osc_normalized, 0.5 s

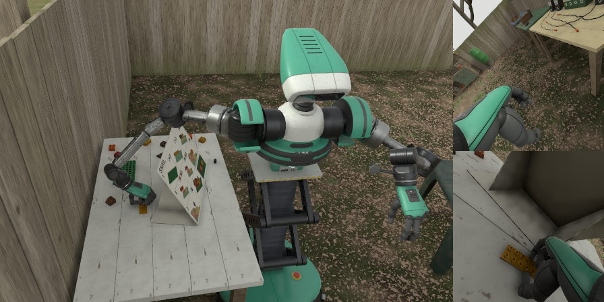R -33 -600 -4, 1 -1 -100, -4 100 -1, 17, tips 17 23 106, 17 67 108, 6 44 74, -10 40 66, -21 39 59. L 462 192 265, 0 0 -100, -100 0 0, 53, tips 15 -13 124, 24 -81 126, 6 -81 125, -10 -40 66, -21 -39 60. Base. Camera 1074 -493 1001, -81 18 -55, 18 98 5

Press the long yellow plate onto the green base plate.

[0.000, 0.001, -0.004, 0.000, 0.000, 0.000, 0.98, 0.000, 0.006, 0.000, 0.006, -0.016, -0.001, 0.000, 0.000, -0.023, 0.000, 0.000, -0.022, 0.005, 0.007, -0.018, 0.000, 0.000, 0.000, 0.000, 0.000, 0.000, -0.09, 0.000, 0.000, 0.000, 0.000, 0.000, 0.000, 0.000, 0.000, 0.000, 0.000, 0.000, 0.000, 0.000, 0.000, 0.000, 0.000, 0.000, 0.000]
